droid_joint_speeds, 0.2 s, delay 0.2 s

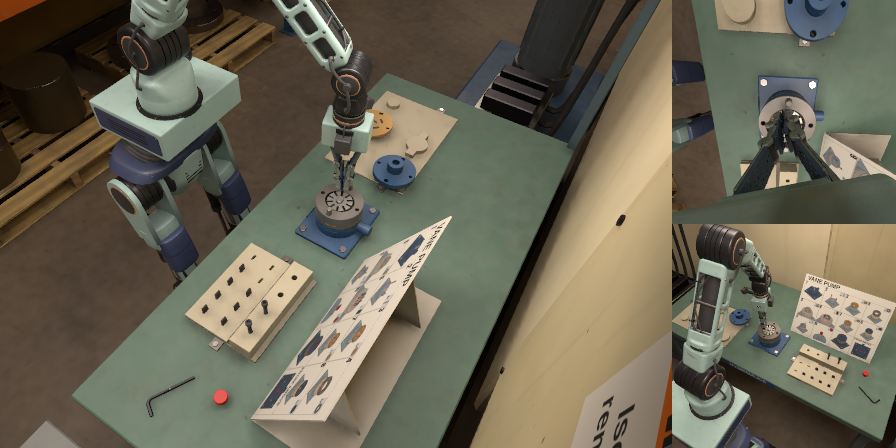R joints 3 28 14 115 -10 38 -90, 459 69 119, 0 0 -100, 96 29 0, 3. Torso joints 440. Base. Camera 809 -616 924, -29 55 -78, 86 51 4

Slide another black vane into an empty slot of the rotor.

[0.00, 0.00, 0.00, 0.01, 0.00, 0.00, 0.00, 1.00, 0.000, 0.000, 0.000, 0.00]
